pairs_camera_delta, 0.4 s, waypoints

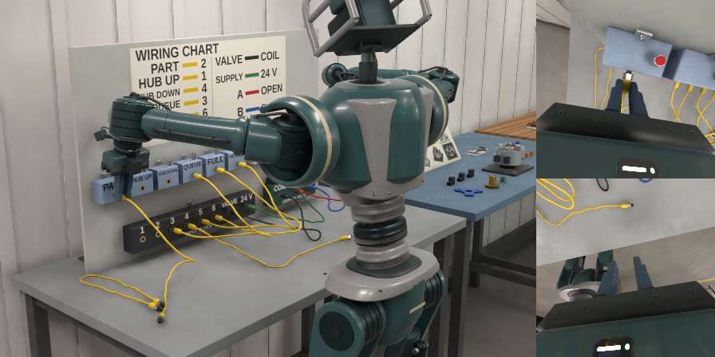R 223 -80 2007, 20 98 8, 67 -20 71, 28. L -364 41 1815, -18 89 42, 67 -20 72, 12. Base. Camera 723, -1 -97 -26

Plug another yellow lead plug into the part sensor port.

R: position x=+0 y=+0 z=+1 rotation rx=+0.0 ry=+0.0 rz=-0.1 | L: position x=-4 y=-1 z=+3 rotation rx=+0.3 ry=-0.1 rz=+0.2 grip=-12 | base forward=+0 left=+0 turn_left=+0.0
